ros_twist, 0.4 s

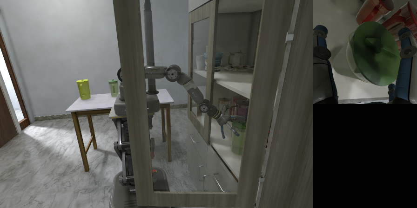R 227 615 156, 30 76 -58, 93 -38 0, 126, tips 0 -83 118, 78 0 121, 0 83 118, -94 0 110. Camera 1089 66 661, -94 9 -34, 11 99 -5

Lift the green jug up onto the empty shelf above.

twist: {linear: {x: 0.009, y: 0.027, z: -0.021}, angular: {x: 0.00, y: 0.00, z: 0.00}}
gripper: {position: 0.126}
thumb: {thumb_x: 0.000, thumb_y: 0.000, thumb_z: 0.000}
index: {index_x: 0.000, index_y: 0.000, index_z: 0.000}
middle: {middle_x: 0.000, middle_y: 0.000, middle_z: 0.000}
ring: {ring_x: 0.000, ring_y: 0.000, ring_z: 0.000}
